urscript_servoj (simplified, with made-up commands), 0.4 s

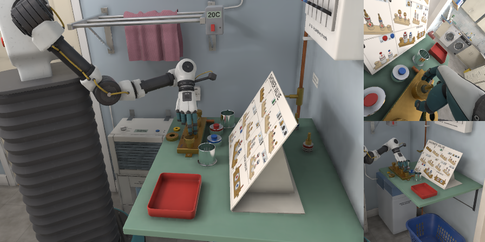R joints 28 1 68 -35 -109 107, 464 -343 63, 0 0 -100, -43 -90 0, 54, tips 15 12 124, 24 81 125, 7 81 125, -10 40 66, -21 39 59. Torso joints 449. Base. Camera 28 -1309 592, 34 84 -43, 91 -41 -7
servoj([0.4885, 0.0173, 1.1830, -0.6022, -1.9071, 1.8729])
rq_move(110)
set_thumb([0.015, 0.012, 0.124])
set_index([0.024, 0.081, 0.125])
set_middle([0.007, 0.081, 0.125])
set_ring([-0.010, 0.040, 0.066])
set_little([-0.021, 0.039, 0.059])
set_torso([0.449])
set_base([0.000, 0.000, 0.0000])

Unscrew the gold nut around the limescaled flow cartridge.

servoj([0.4936, 0.0176, 1.1770, -0.6028, -1.9134, 1.8710])
rq_move(111)
set_middle([0.007, 0.080, 0.125])
set_base([0.000, 0.000, -0.0004])
